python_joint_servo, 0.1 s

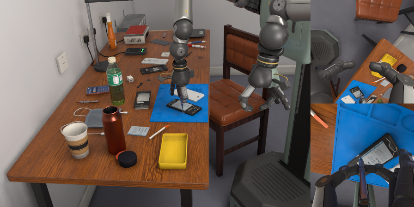R joints 116 21 -133 104 -53 17 -91, 516 -139 60, -2 0 -100, -18 -98 0, 5, tips 0 -13 129, 23 81 144, 0 10 130, -23 81 144. L joints 137 55 -123 125 -77 14 -25, 473 287 217, 18 1 -98, 98 -2 18, 26, tips 0 23 129, 23 -102 129, 0 -21 131, -23 -102 129. Torso joints 630. Base. Camera 1066 996 770, -30 -81 -49, -92 39 -8
right.servo_j([2.028, 0.375, -2.314, 1.821, -0.929, 0.294, -1.583])
right.gripper.move(0.005)
right.move_thumb(0.000, -0.013, 0.129)
right.move_index(0.023, 0.081, 0.144)
right.move_middle(0.000, 0.010, 0.130)
right.move_ring(-0.023, 0.081, 0.144)
left.servo_j([2.389, 0.963, -2.151, 2.185, -1.343, 0.252, -0.442])
left.gripper.move(0.026)
left.move_thumb(0.000, 0.023, 0.129)
left.move_index(0.023, -0.102, 0.129)
left.move_middle(0.000, -0.021, 0.131)
left.move_ring(-0.023, -0.102, 0.129)
torso.move(0.630)
base.move(0.000, 0.000, 0.000)

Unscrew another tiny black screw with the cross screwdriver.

right.servo_j([2.016, 0.372, -2.306, 1.810, -0.945, 0.288, -2.105])
right.gripper.move(0.000)
right.move_thumb(0.000, 0.008, 0.113)
right.move_index(0.023, 0.082, 0.144)
right.move_middle(0.000, -0.023, 0.099)
right.move_ring(-0.023, 0.082, 0.144)
left.servo_j([2.388, 0.961, -2.151, 2.183, -1.343, 0.253, -0.442])
left.gripper.move(0.027)
left.move_thumb(0.000, 0.024, 0.129)
